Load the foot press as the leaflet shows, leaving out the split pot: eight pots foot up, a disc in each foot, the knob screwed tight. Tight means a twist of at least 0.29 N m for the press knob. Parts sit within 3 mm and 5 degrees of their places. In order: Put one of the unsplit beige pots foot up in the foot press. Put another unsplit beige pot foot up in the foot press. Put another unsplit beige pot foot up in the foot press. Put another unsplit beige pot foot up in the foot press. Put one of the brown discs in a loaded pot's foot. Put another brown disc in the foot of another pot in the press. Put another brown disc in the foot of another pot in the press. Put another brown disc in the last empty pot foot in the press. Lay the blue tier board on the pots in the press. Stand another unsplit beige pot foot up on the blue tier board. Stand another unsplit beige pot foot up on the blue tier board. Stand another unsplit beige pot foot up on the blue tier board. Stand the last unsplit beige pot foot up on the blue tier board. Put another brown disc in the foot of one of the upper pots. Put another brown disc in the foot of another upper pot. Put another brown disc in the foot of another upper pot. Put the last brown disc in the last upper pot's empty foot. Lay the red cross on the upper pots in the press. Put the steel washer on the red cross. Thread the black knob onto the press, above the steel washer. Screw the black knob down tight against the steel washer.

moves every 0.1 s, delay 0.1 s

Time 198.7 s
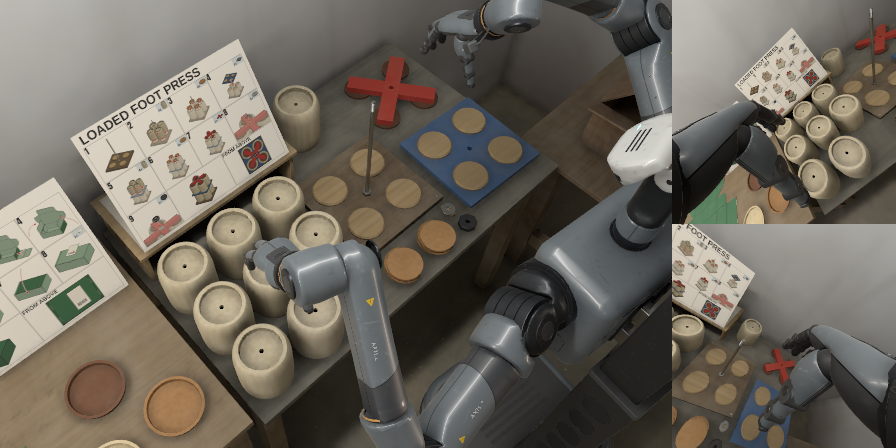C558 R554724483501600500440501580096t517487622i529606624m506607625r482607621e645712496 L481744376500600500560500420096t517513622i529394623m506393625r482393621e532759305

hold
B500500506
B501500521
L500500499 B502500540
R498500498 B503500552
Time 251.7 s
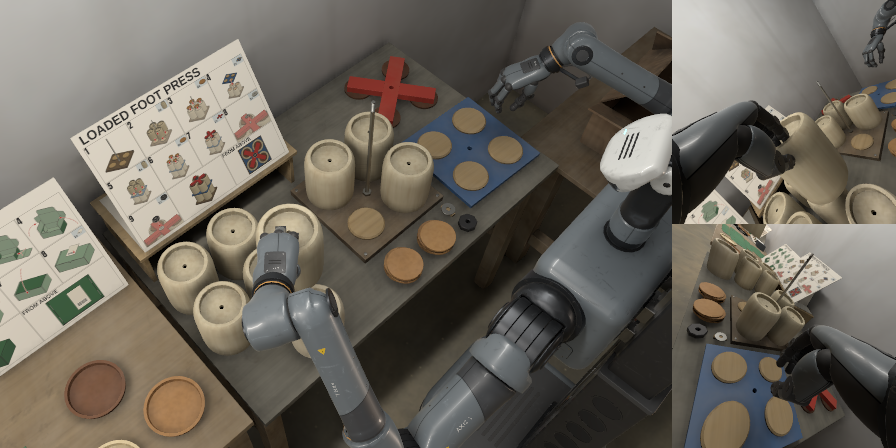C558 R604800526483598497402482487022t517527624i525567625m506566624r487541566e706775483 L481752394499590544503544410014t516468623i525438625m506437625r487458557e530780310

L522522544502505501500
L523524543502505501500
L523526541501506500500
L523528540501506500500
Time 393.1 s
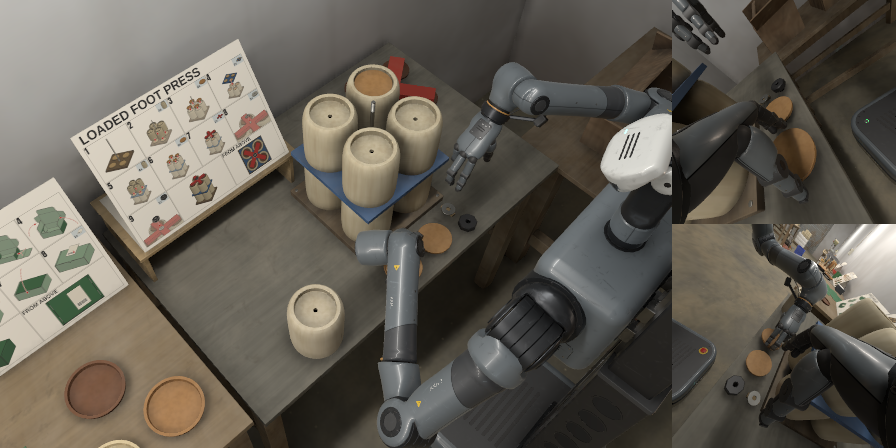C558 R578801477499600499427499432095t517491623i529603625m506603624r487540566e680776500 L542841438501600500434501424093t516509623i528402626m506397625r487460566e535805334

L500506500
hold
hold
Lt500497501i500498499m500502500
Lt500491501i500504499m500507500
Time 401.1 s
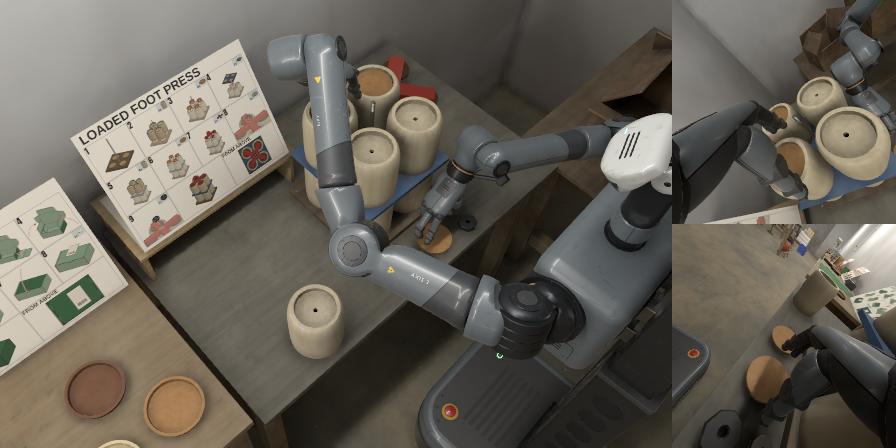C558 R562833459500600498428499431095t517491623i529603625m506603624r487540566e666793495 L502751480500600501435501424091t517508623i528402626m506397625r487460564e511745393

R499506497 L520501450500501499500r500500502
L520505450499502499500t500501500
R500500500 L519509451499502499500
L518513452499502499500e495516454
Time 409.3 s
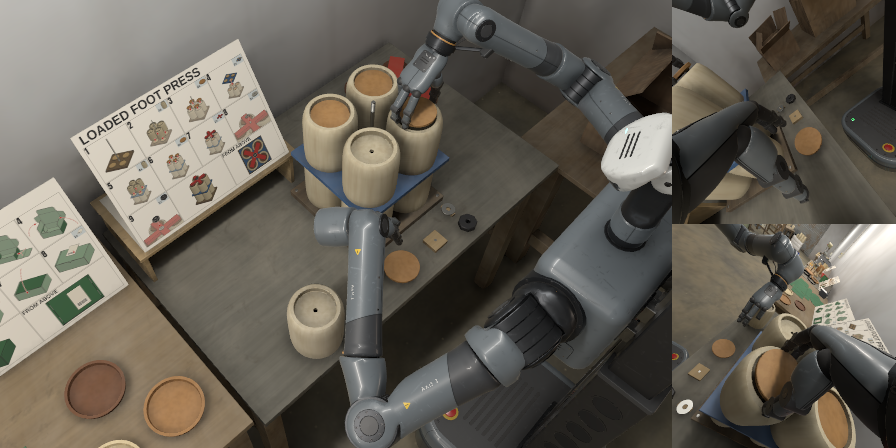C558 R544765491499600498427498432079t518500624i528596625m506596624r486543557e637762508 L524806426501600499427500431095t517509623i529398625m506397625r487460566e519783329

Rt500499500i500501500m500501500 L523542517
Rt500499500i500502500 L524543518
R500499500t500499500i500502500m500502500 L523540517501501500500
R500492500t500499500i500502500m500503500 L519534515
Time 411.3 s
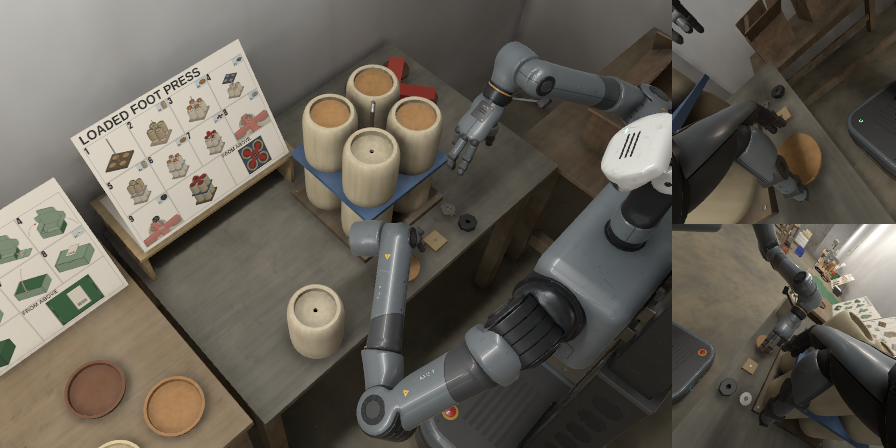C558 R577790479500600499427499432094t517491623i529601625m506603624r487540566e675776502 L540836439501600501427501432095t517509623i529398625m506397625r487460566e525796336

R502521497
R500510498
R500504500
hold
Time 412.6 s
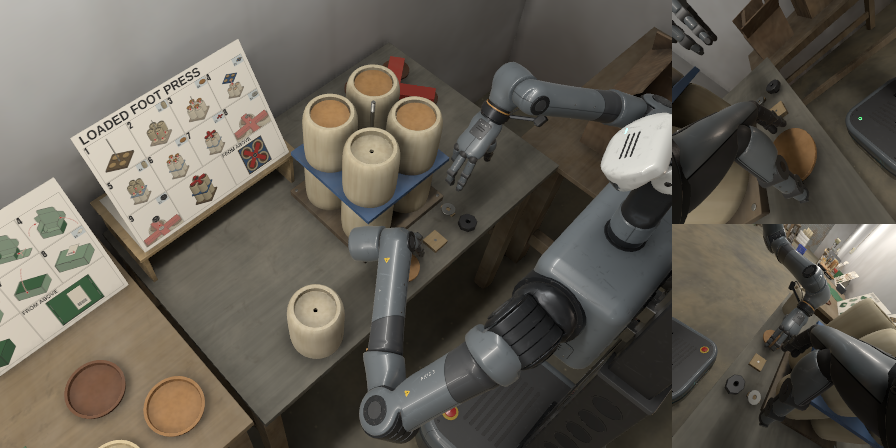C558 R578801477500600500427500432094t517491623i529601625m506603624r487540566e678780499 L540842439501600501427501432095t517509623i529398625m506397625r487460566e527797336

hold
L500502500
hold
Lt500492501i500505500m500505500
Lt500487501i499510500m500510500
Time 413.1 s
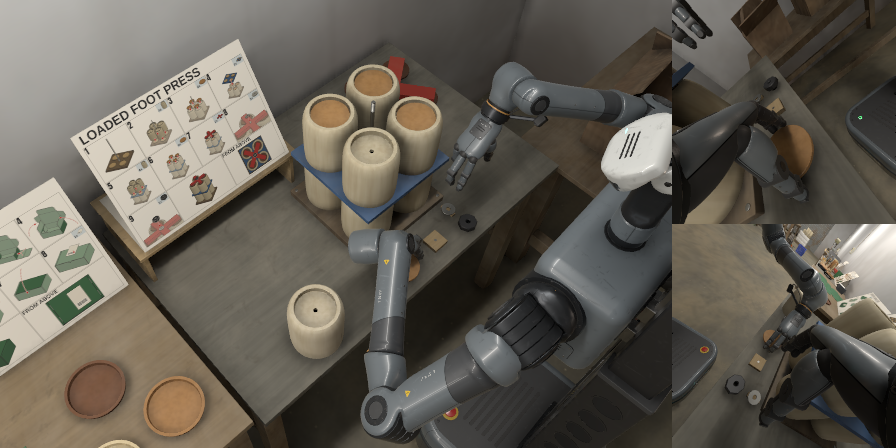C558 R578801477500600500427500432094t517491623i529601625m506603624r487540566e678780499 L540844439501600501427501432095t517509623i529398625m506397625r487460566e527798336

Lt500488500i499510499m500511499
Lt500501500i500501500m500499500
Lt500495501m500499500r500500499
Lt500487502i500502501m500502500r500500497
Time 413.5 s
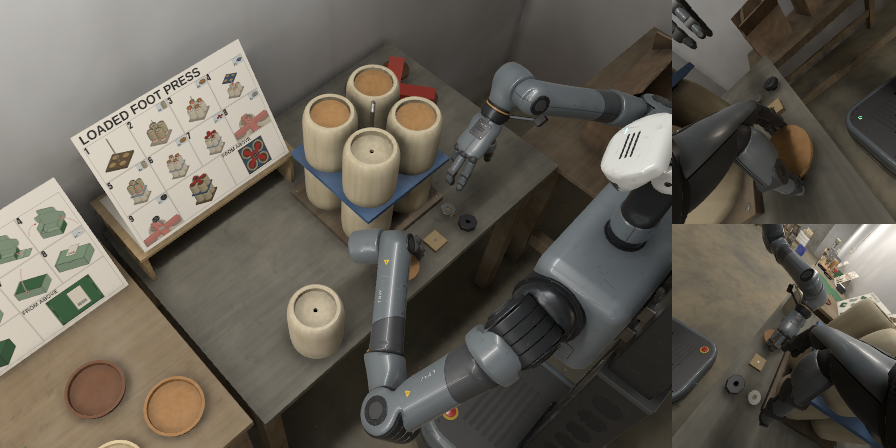C558 R578801477500600500427500432094t517491623i529601625m506603624r487540566e678780499 L540844439501600501427501432083t517503623i528404625m506403625r487460566e527798336

Lt501484502i500506502m500507500
Lt501487501r500500497
Lt501486501i499510501m500510500r500500497
hold
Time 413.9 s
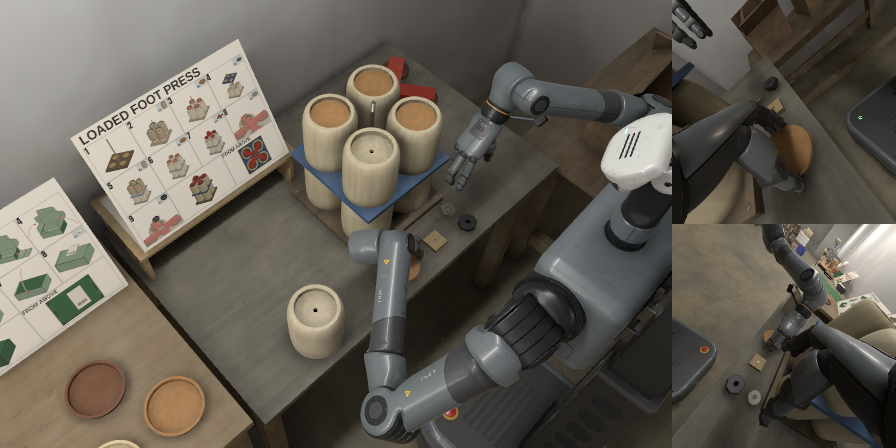C558 R578801477500600500427500432094t517491623i529601625m506603624r487540566e678780499 L540844439501600501427501432080t517500624i528403626m506403625r487460563e527798336

Lm500509500r500500497
Li499507501m500508500
Lr500499497
L500496500
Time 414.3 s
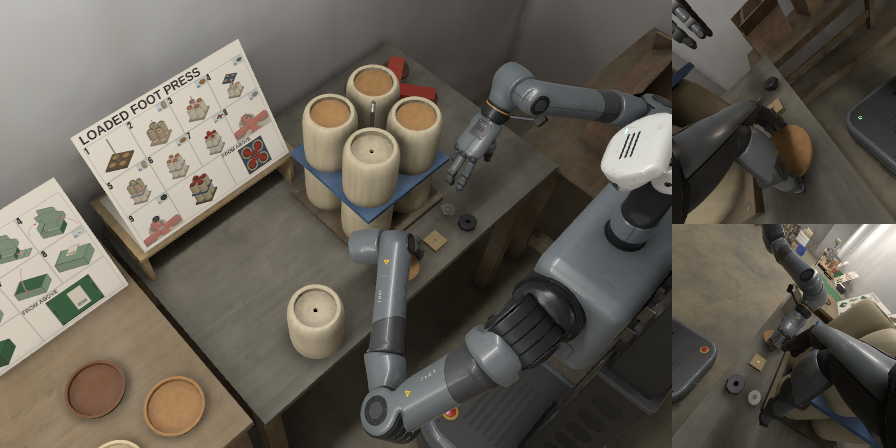C558 R578801477500600500427500432094t517491623i529601625m506603624r487540566e678780499 L540844439501600501427501432080t517500624i528404625m506404625r487459559e527798336

L500489500
L500480499r500499499
L499472499
L498463498
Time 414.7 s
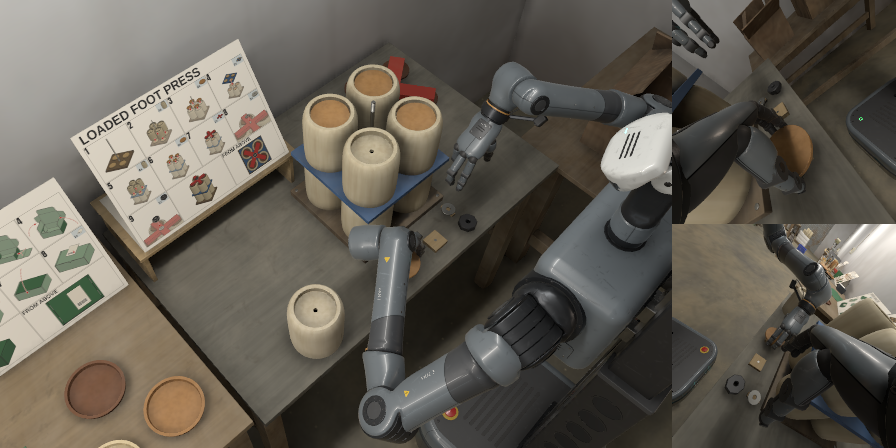C558 R578801477500600500427500432094t517491623i529601625m506603624r487540566e678780499 L540838439501600501427501432080t517500624i528404625m506404625r487458557e526797336

L496455498
L495450498
L494447497
L494447497
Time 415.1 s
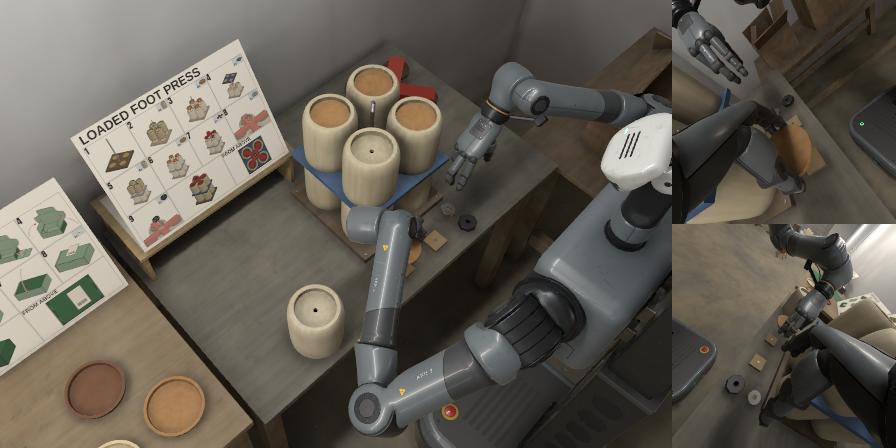C558 R578801477500600500427500432094t517491623i529601625m506603624r487540566e678780499 L538818438501600501427501432080t517500624i528404625m506404625r487458557e521791336

L493447497
L491447497
L489447496
L485448496
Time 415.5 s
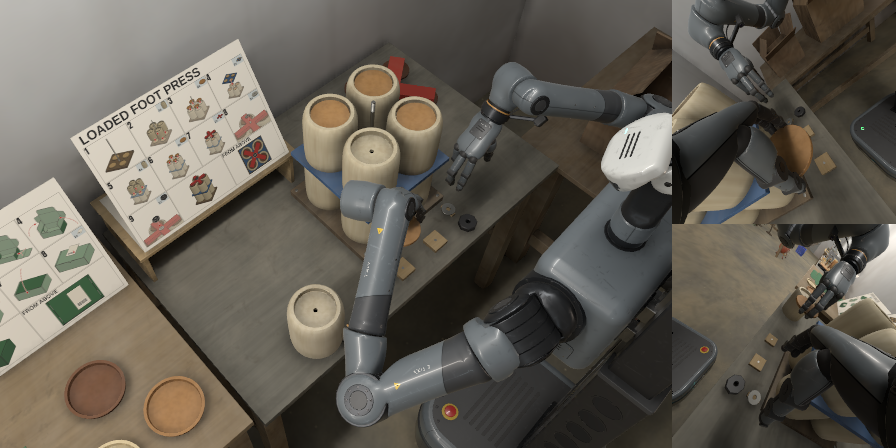C558 R578801477500600500427499432094t517491623i529601625m506603624r487540566e678780499 L535795436501600501427501432080t517500624i528404625m506404625r487458557e516784340

L482450496
L478453497
L475456500
L476459507
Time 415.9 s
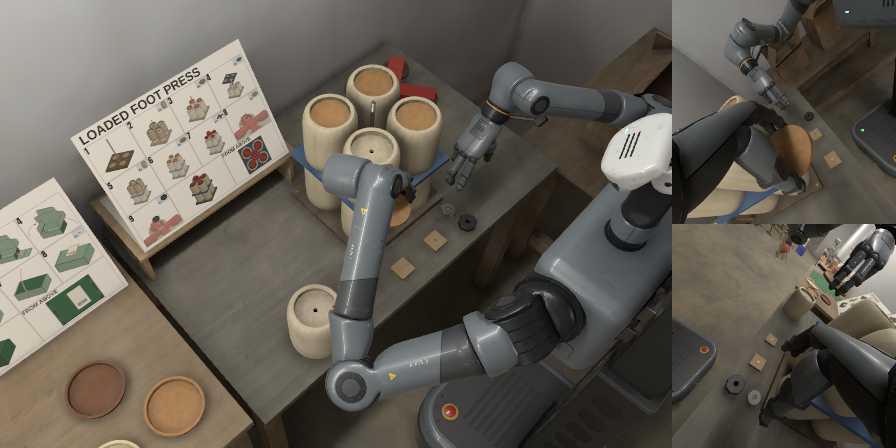C558 R578801477500600500427500432094t517491623i529601625m506603624r487540566e678780499 L526774435501600501427501432080t517500624i528404625m506404625r487458557e510775344

L480460517
L486463528
L492465537
L496471542
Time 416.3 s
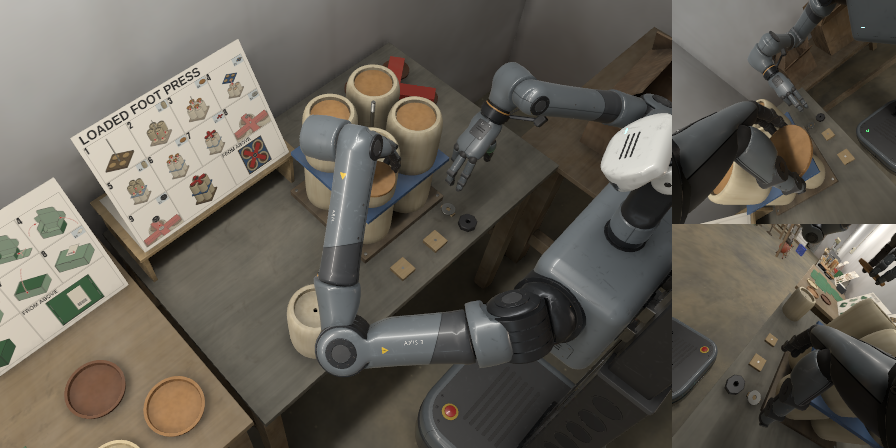C558 R578801477500600500427500432094t517491623i529601625m506603624r487540566e678780499 L518757443501600501427501432080t517500624i528404625m506404625r487458557e506765357

L499479542
L501490537
L501502531
L502514525t502485501i499508501r500499499
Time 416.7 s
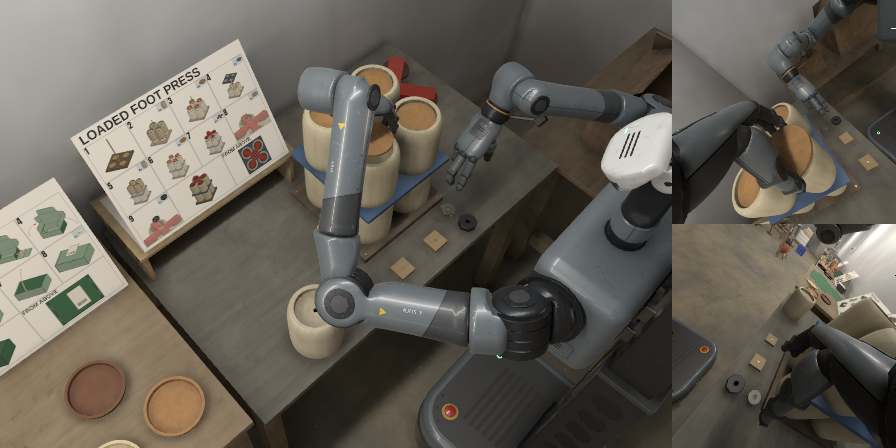C558 R578801478500600500427500432094t517491623i529601625m506603624r487540566e678780499 L518750460501600500427501432080t517500624i528404625m506404625r487458557e505756375

L502525519
L502528513
L502524507
L501518502
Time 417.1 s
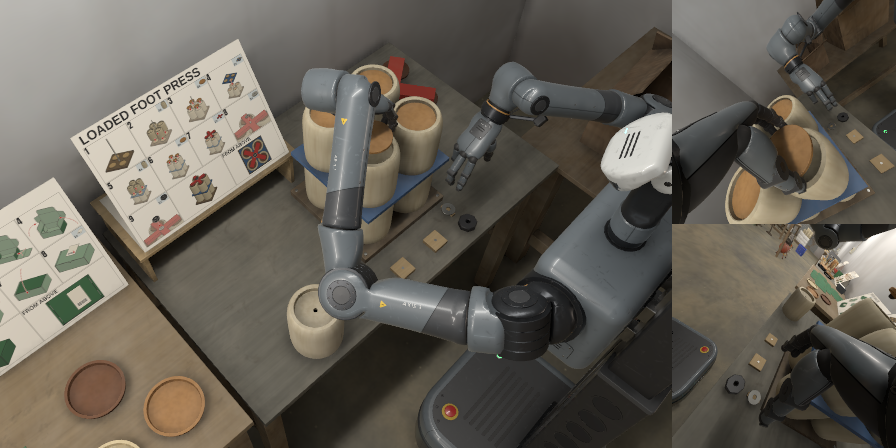C558 R578801477500600500427500432094t517491623i529601625m506603624r487540566e678780499 L519760468501600500427501432080t518500624i528404625m506404625r486457556e507759379

L500514500
L500509499
L500505500
hold
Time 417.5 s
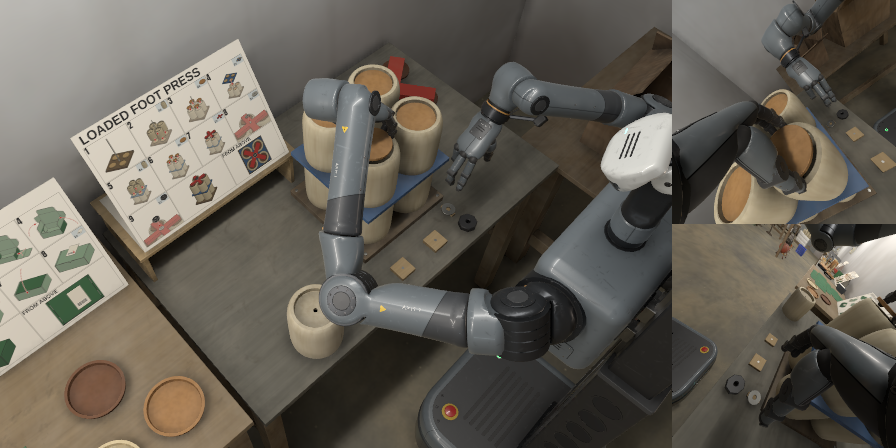C558 R578801477500600500427500432094t517491623i529601625m506603624r487540566e678780499 L519765468501600501427501432080t518500624i528404625m506404625r486457556e507762378

hold
R500492501500501500500t500498499i500503499m500502500 L501501500
R499483502500502501500t500496499i501505498m500504500
R499473504499503501500
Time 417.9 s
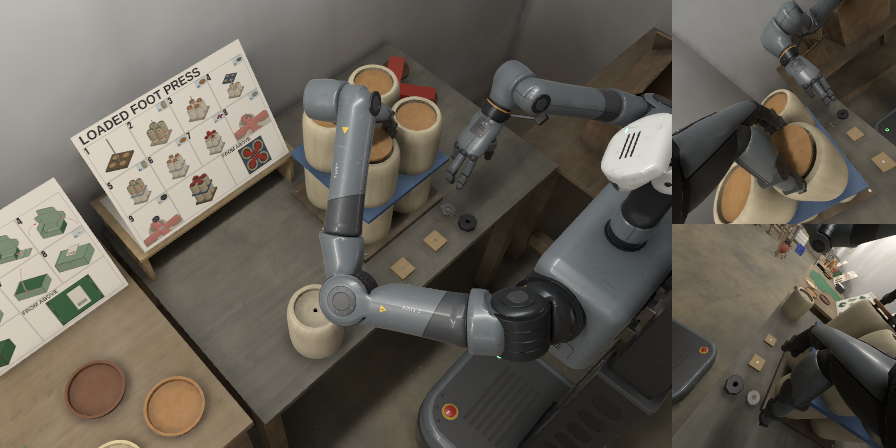C558 R578798478499600500426499432096t517490623i529601625m506604624r487540566e678779499 L519765468501600501427501432080t518500624i528404625m506404625r486457556e507763378

R500465506499505501500 Lt500489501i500506501m500505500
R502457507499506501500 Lt500496500i500502500m500502500
R506453507499507502500 Lt500501500i500499500m500499500
R511452508499507502500 Lt500501500i500498500
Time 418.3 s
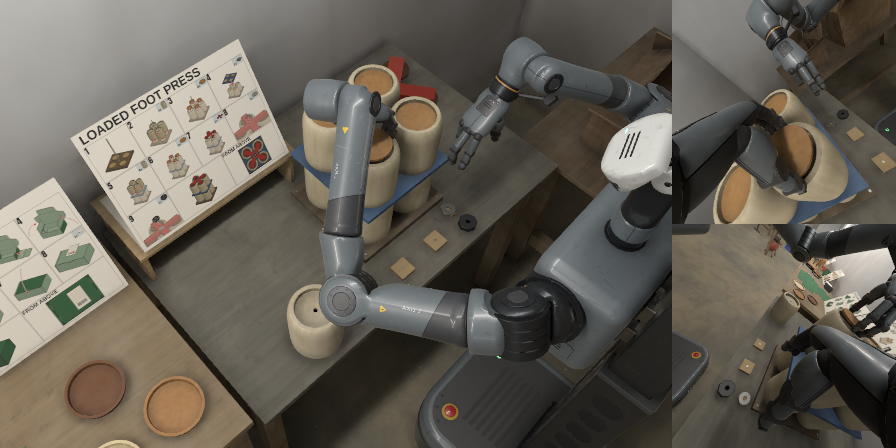C558 R578782480497600498422497438096t517487622i529602625m506607624r487540566e676775502 L519765468501600501427501432081t518502624i528404625m506404624r486457556e507763378

R516453509499507501500 L501499500t500501500i500498500m500498500
R522455510499507501500 L501492500t500502500i500498500m500497500
R528459510499507502500 L500484499500499500500t500504500m500495500
R535465512499507502500 L498477494502496499500i500498500m500495500r500501502
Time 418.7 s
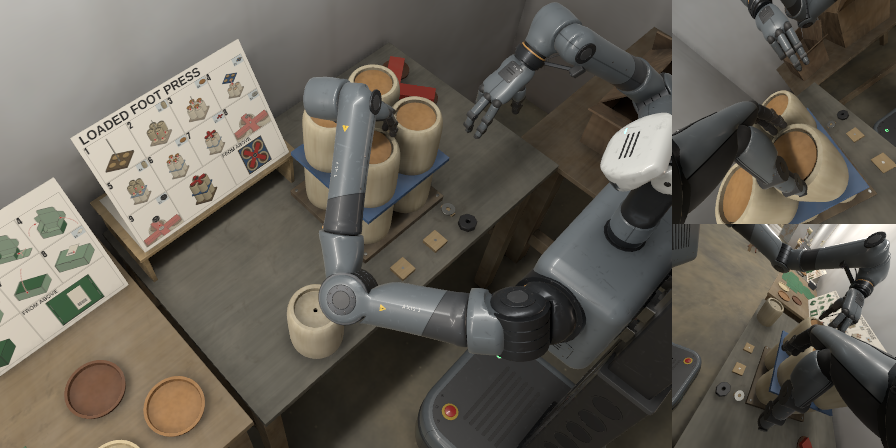C558 R586762484494600498415494447096t517487622i529602625m506607624r487540566e679768503 L519763468501600501427501432087t517504624i528401625m506401624r486457556e507762378

R540471514499507501500 L495475486504493499500i500498500m500498500r500501505
R542480516499507501500 L492479477505491498500t500506498i501494498m500495500r500501505
R543489519499506501500e522511485 L488487469505489497500r500501505
R543500521499506500500e533507478 L485498460506487497500r500501505
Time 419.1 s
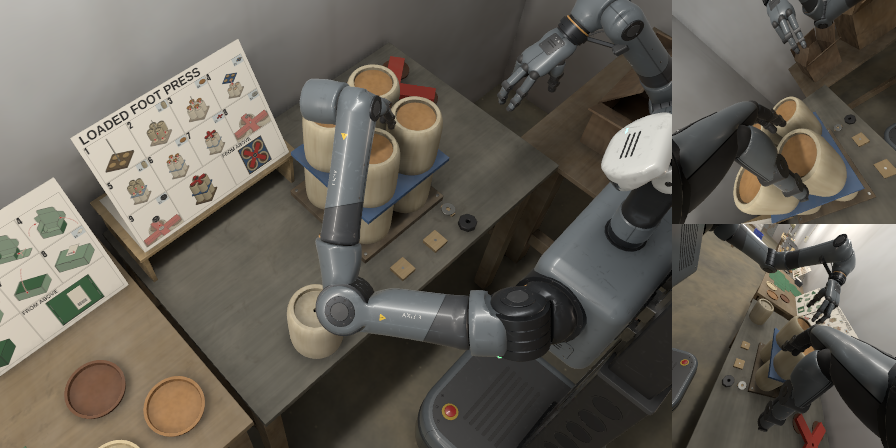C558 R603751491490599497411490457096t517487622i529602625m506607624r487540566e687769499 L517754461503600507435507424096t517509623i529397624m506395625r487458561e506760373

R541508523499506500500e533508475 L483507454507486497500i500498500r500501504
R535516521499506501500e528511473 L483513451507485497500r500501503
R527524520499506501500e521516474 L482517450507485496500
R518534520499506500500e515521475 L481521452507485496500
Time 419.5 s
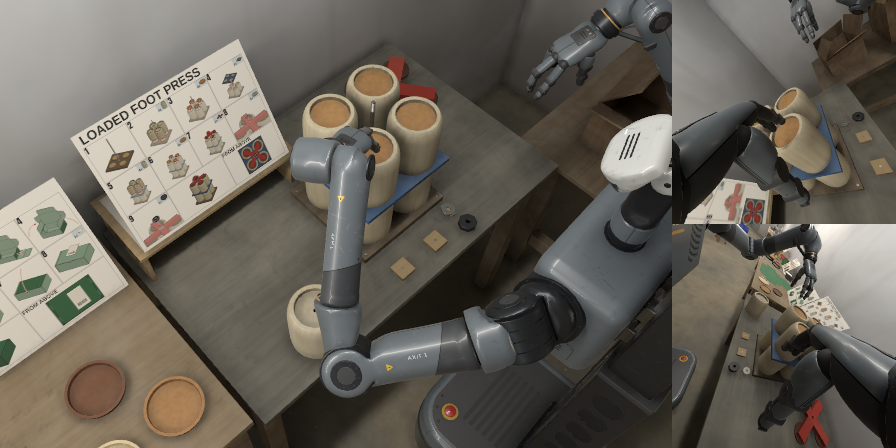C558 R619755501487599496407487465096t517487622i529602625m506607624r487540566e699774489 L510757441504598519454519413096t517512622i529393623m506393625r487460566e507769349

R511541520499506500500 L481525454508485496500
R504546518500507501500 L482528456508484497500e539537454
R499548515500507501500 L484530457507484497500
R495549513500507501500 L486531457507484496500
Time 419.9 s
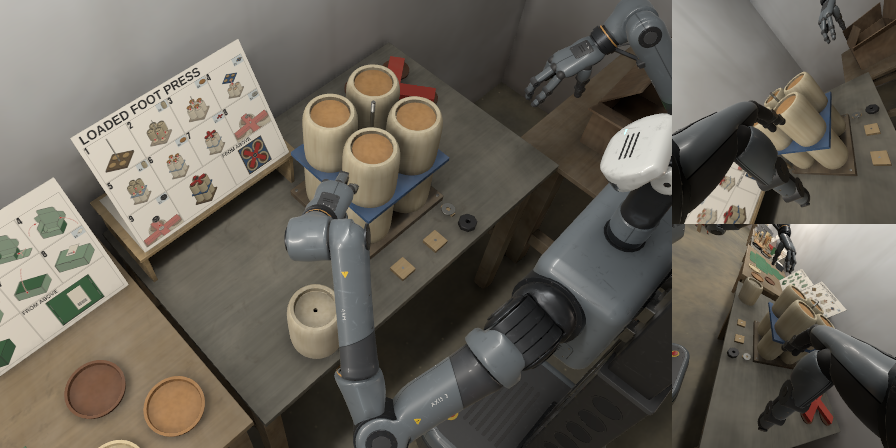C558 R623773509485599496404485475096t517487622i529602625m506607624r487540566e704785478 L502767422503595532476532408096t517513622i529394623m506393625r487460566e521783325

R491548512500507502500 L486532457507485496500
R501501501500500500500 L505492510498504501500
L511479528495510503500
R501503504 L503490516
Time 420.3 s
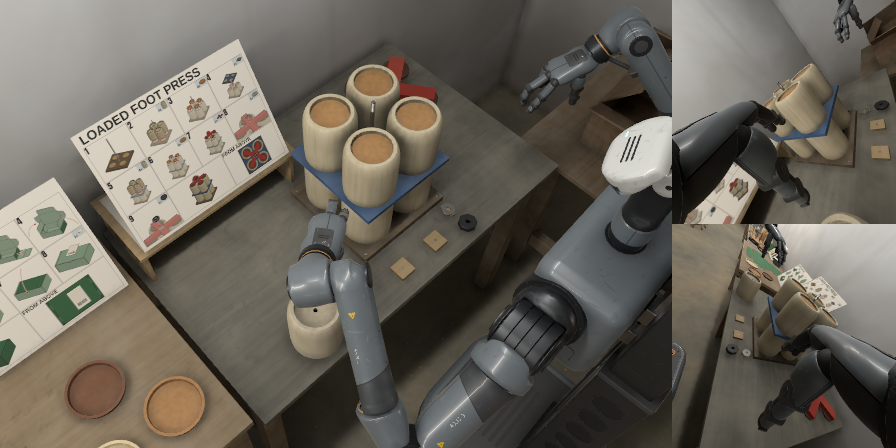C558 R622778509485599496404485477096t517487622i529602625m506607624r487540566e704788475 L501770416502593536482536408096t517513622i529394623m506393624r487460566e533792317

hold
R500497496 L500498496
hold
hold
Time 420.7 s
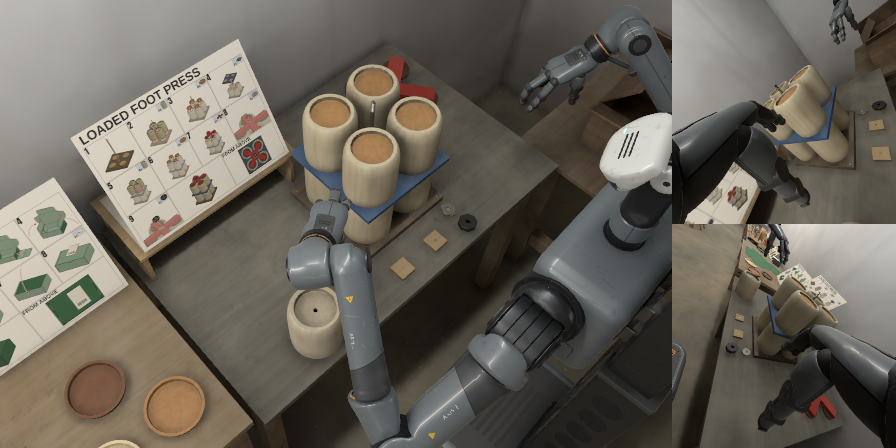C558 R622778510485599495404485477096t517487622i529602625m506607624r487540566e705788475 L501771417502594535482535408096t517513622i529394623m506393624r487460566e529788319

hold
B503500500
B514500500
B529500501
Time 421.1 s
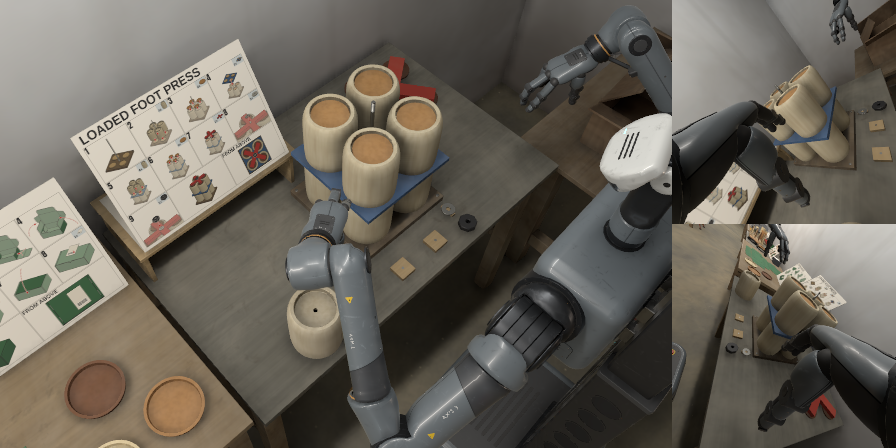C558 R622778510485599496404485477096t517487622i529602625m506607624r487540566e705788475 L500770418502594535482535408096t517513622i529394623m506393624r487460566e528789319

B539500502
B539500502
B529500502
B513500501
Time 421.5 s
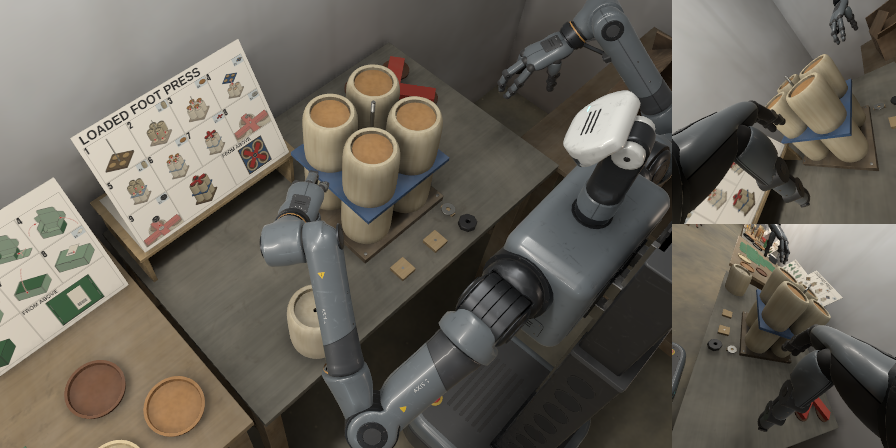C558 R610779522486599495404485477096t517487622i529602625m506607624r487540566e694788485 L488771430503594535482535408096t517513622i529394623m506393624r487460566e518789329

hold
hold
hold
hold
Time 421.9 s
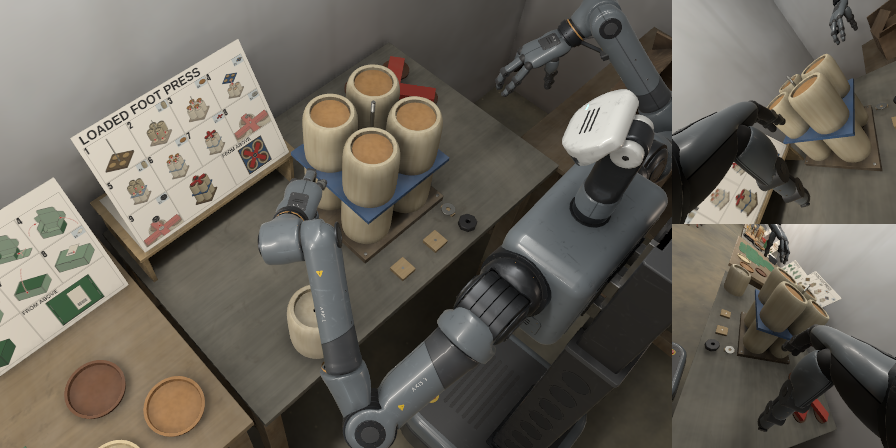C558 R610778522485599496404485477096t517487622i529602625m506607624r487540566e692788487 L489770429502594535482535408096t517513622i529394623m506393624r487460566e516788331

hold
hold
hold
hold
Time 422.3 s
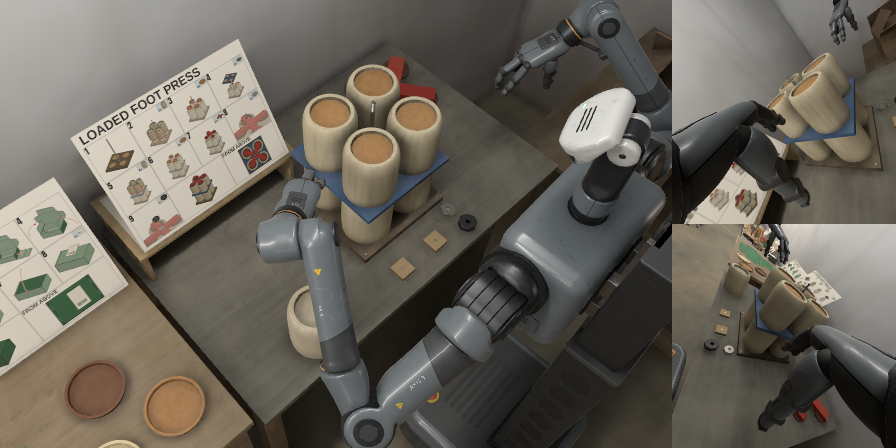C558 R610778522485599496404485477096t517487622i529602625m506607624r487540566e692788487 L488770430502594535482535408096t517513622i529394623m506393624r487460566e516789331

hold
hold
hold
hold
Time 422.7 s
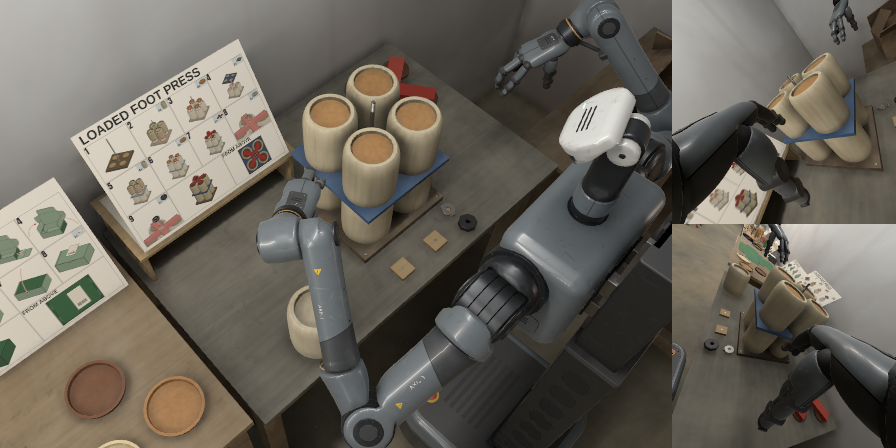C558 R610778522485599496404485477096t517487622i529602625m506607624r487540566e692788487 L488771430502594535482535408096t517513622i529394623m506393624r487460566e516789331

hold
hold
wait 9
R495504505t500502500i500502499m500498500
R488509510500501500500t500502500
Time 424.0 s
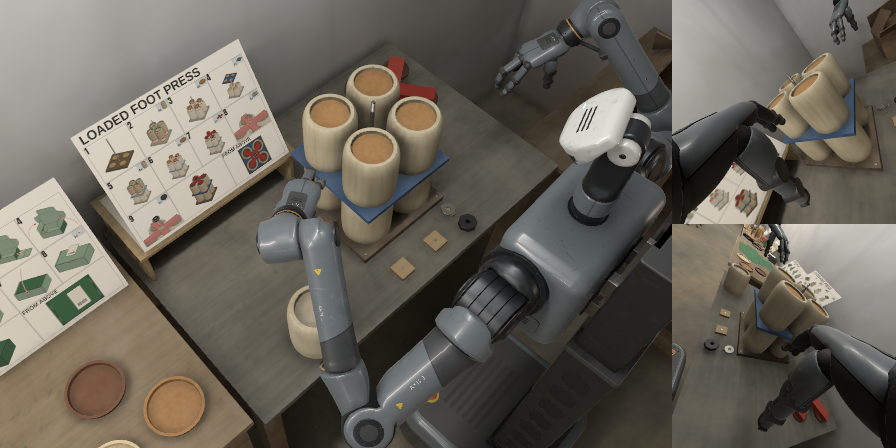C558 R609779522485599496404485477096t517487622i529602625m506607624r487540566e692788487 L488770430502594535482535408096t517513622i529394623m506393624r487460566e516789331

R481515517500505499500t500502500m500498500
R475520522500510499500t500500501
R470524526500515499500
R467526529500518499500
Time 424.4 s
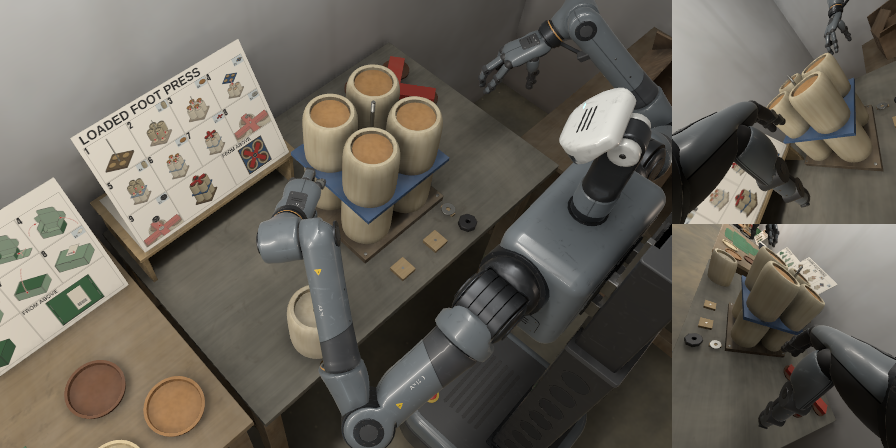C558 R600786530487599496402486487096t517489622i528599626m506605624r487540566e690787491 L488770430502594535482535408096t517513622i529394623m506393624r487460566e516789331

R465527531500519499500
R465527531500519498500
R465527530500519498500
R464527530501519499500
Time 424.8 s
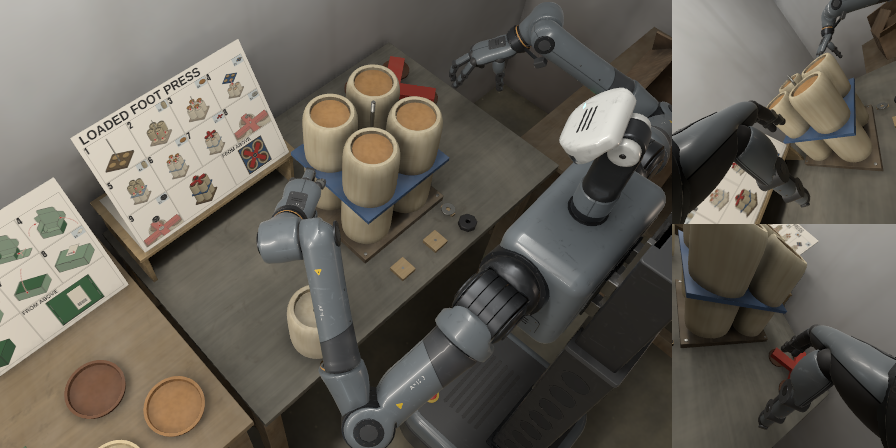C558 R585798543490599498401490514096t517489623i528599626m506605624r487540566e685784497 L488770430502594535482535408096t517513622i529394623m506393624r487460566e516789331

R464527531501519499500
R464527531500519499500e466511514
R464527531500518499500
R464527532501518499500
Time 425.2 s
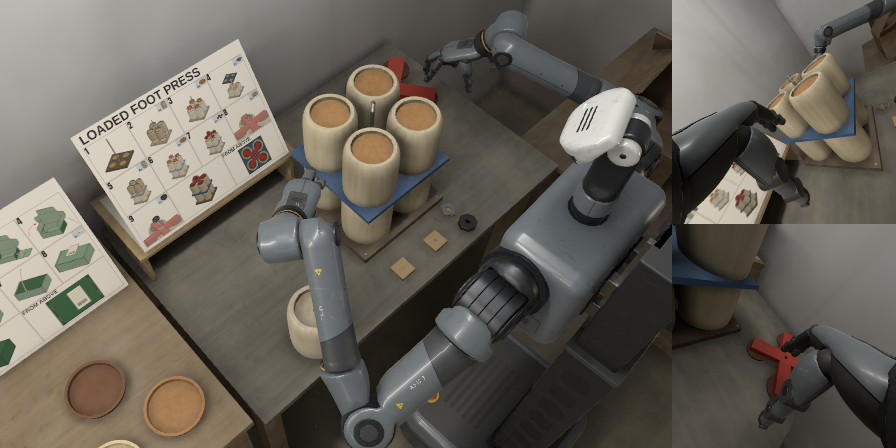C558 R570810556493600499409494540096t517489623i528599626m506605624r487540566e673786504 L488770430502594535482535408096t517513622i529394623m506393624r487460566e516788331

R464526532501519499500
R464526531500519499500
R463527530500519499500
R464527529501519498500
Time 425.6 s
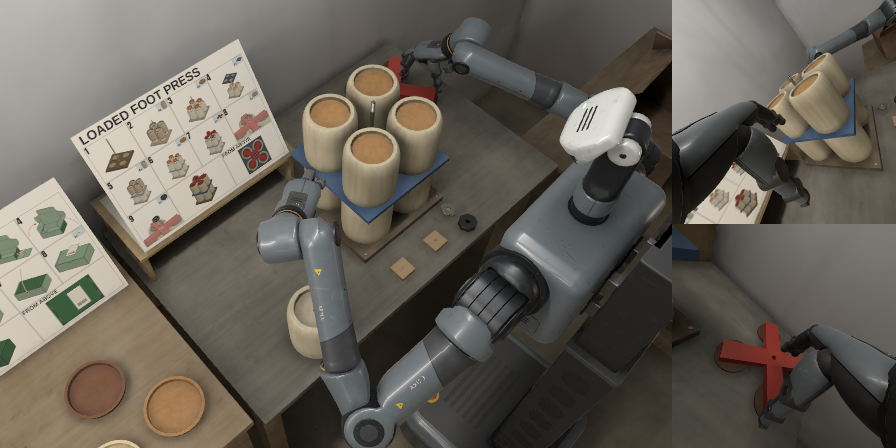C558 R554821569496600499422497563096t517489623i528599626m506605624r487540566e654790509 L488770430502594535482535408096t517513622i529394623m506393624r487460566e516788331

R467524526501517498500
R471520522501514499500
R479515516501511500500
R486510511501507500500
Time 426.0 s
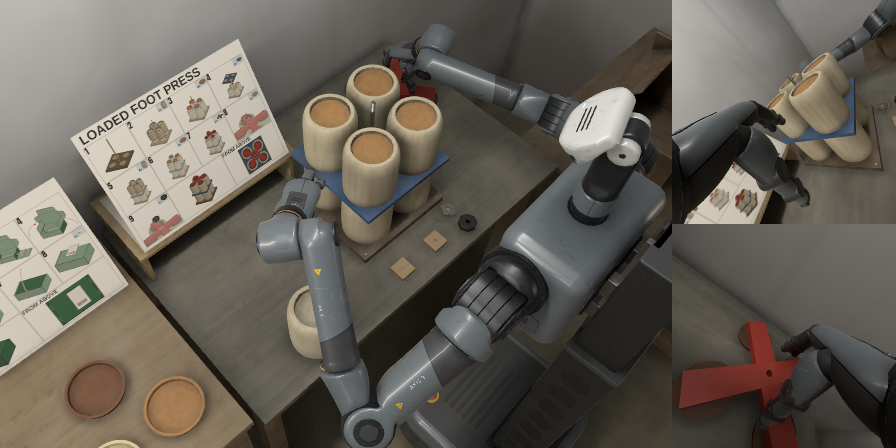C558 R541831579499600500438500579096t517489623i528599626m506605624r487540566e633791510 L488771430502594535482535408096t517513622i529394623m506393624r487460566e516788331

R493505506501504500500
R497502502
hold
hold
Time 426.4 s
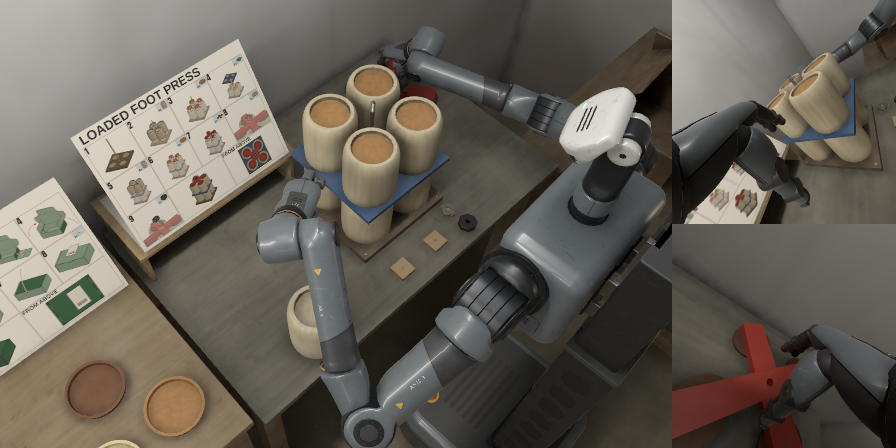C558 R538833582499600501443499582096t517489623i528599626m506605624r487540566e626790509 L488771430502594535482535408096t517513622i529394623m506393624r487460566e516788331

hold
R500500500
hold
R499500500
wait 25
R500508499
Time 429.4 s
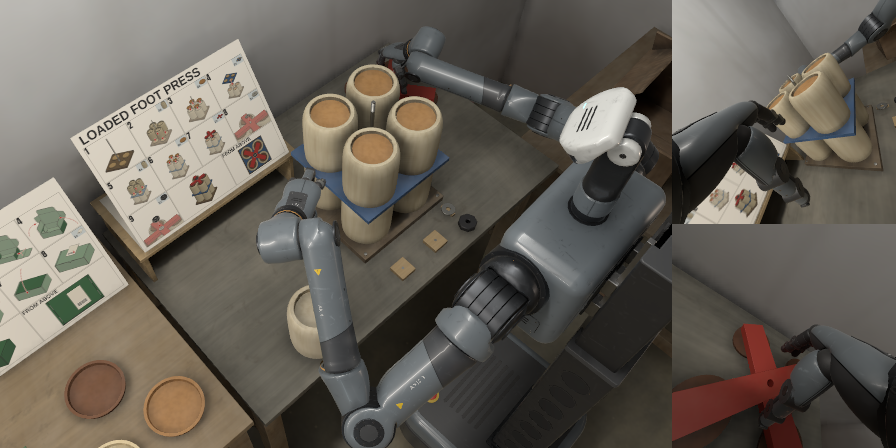C558 R538833582499600501443499582096t517489623i528599626m506605624r487540566e626790509 L488771430502594535482535408096t517513622i529394623m506393624r487460566e516788331

R501515499499500500500
R501519499
R500519500
R500518500
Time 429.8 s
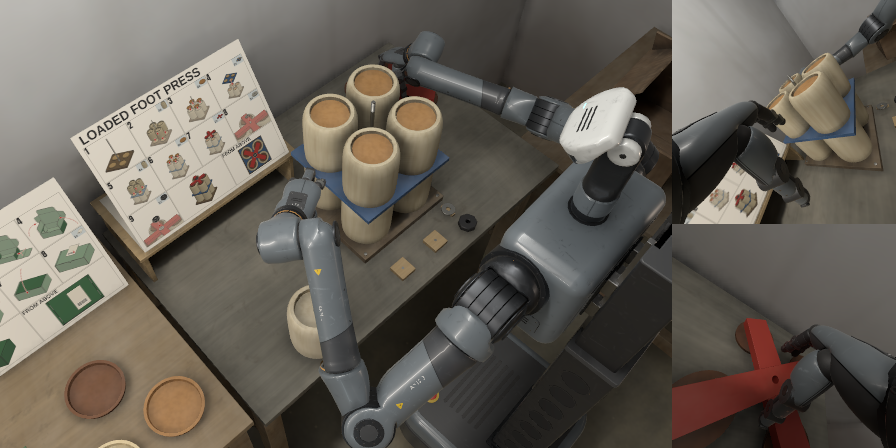C558 R538838581499600500443499582096t517489623i528599626m506605624r487540566e625791508 L488771430502594535482535408096t517513622i529394623m506393624r487460566e516788331

R501513500
R501507499i501505498
R500503499
Ri501505498
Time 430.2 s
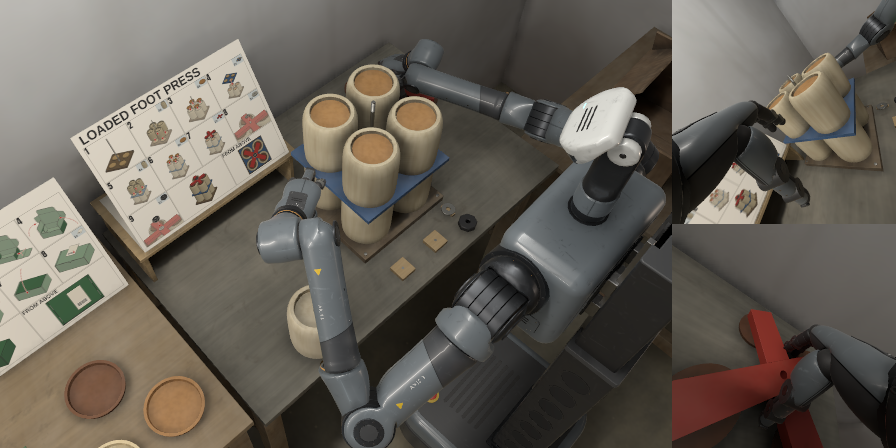C558 R538844582499600500443499582096t517489623i529601625m506605624r487540566e625792507 L488770430502594535482535408096t517513622i529394623m506393624r487460566e516788331

Rt500506501i500503499m500496500
Rt500512501m500491500
Rt499515500m500487500
Rt499512500m500487501
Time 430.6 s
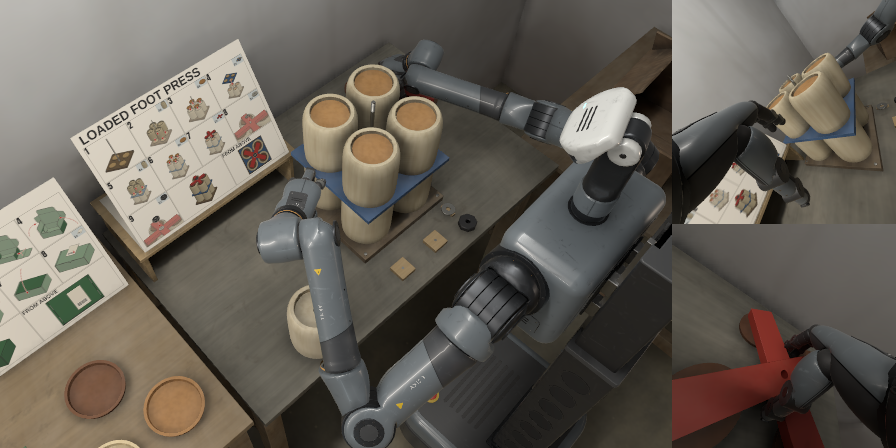C558 R538844581499600500443499582086t517498624i529602625m506598624r487540566e625792507 L488771430502594535482535408096t517513622i529394623m506393624r487460566e516788331

Rt500511500m500500501
Rt500505500i500498500m500498500
Rt501514501i500494502m500494500r500500498
Rt501522499i499489503m500488499r500500497
Rt502524498m500488499
